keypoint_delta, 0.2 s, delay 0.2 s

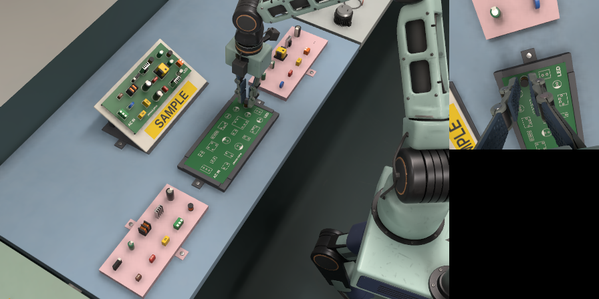R 57 1108 968, 1 100 1, 85 0 -52, 17. Base. Camera 1158, 0 81 59, 100 0 0

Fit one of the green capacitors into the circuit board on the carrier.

R526461552494501502507500494
